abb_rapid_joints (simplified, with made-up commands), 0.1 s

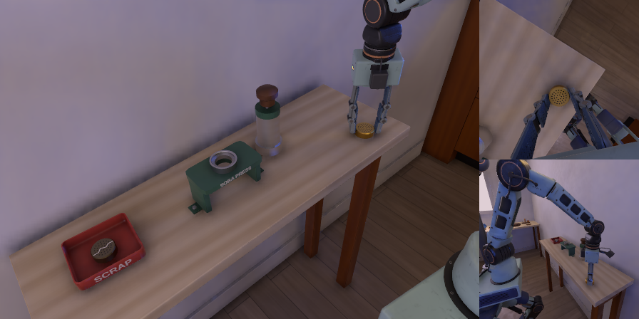R joints 45 27 31 108 -18 50 -148, 462 -156 30, 0 -1 -100, -59 -81 1, 46. Torso joints 229. Base. Camera -41 432 597, 67 -32 -67, -49 -87 -8
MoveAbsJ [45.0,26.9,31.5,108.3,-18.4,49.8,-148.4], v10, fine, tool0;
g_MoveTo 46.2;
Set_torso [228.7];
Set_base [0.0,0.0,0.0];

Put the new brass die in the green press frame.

g_MoveTo 6.4;
Set_base [-0.1,-0.1,0.0];
